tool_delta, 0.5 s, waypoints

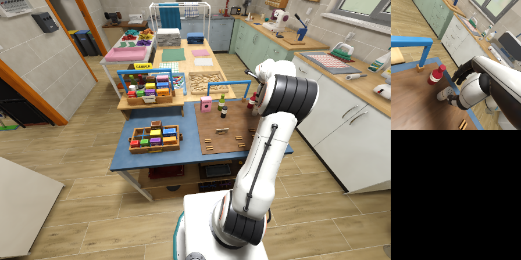R 446 552 731, 2 100 1, 81 -2 59, 44, tips 22 34 177, 34 100 178, 9 99 178, -14 57 94, -30 55 85. Base. Camera 687, 0 76 65, 100 0 0

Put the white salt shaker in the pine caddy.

R499497523500500500499t500500500r500500500l500500500 B500500500
